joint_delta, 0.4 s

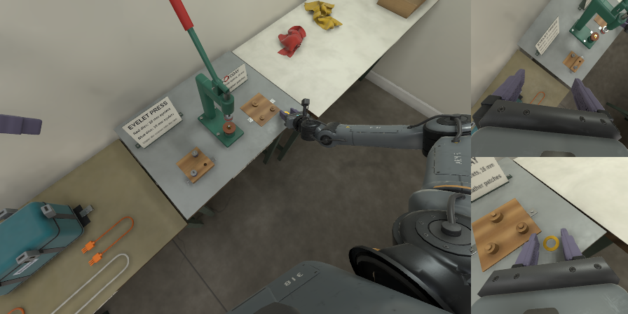R joints 42 71 -90 93 15 -33 -87, 541 -495 18, 80 -21 -57, -25 -97 0, 45. L joints 136 45 -117 91 -70 33 -85, 571 249 470, 29 -31 -91, -72 -69 1, 94. Torso joints 463. Base. Camera 209 -27 750, 32 -18 -93, -48 -88 0

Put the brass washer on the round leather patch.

R499501500502501499500484 B500500500
